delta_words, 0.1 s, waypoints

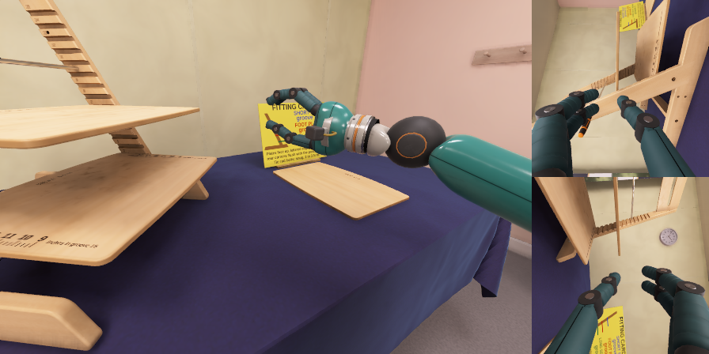R 21 57 445, -80 -5 60, 5 -100 -2, 29, tips 0 -8 153, 12 38 147, -12 38 147. L -434 54 9, 9 1 100, -5 100 -1, 25, tips 0 4 152, 12 -38 147, -12 -38 147. Base. Head -46 22. Camera 338, 0 37 93, 100 0 0

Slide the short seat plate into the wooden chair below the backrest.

R away 1 tipaway 0 open 1t500500500i500500500m500500500 L right 1 away 1 tipaway 0 open 1t500499500i500500500m500500500 B494485509 E501500
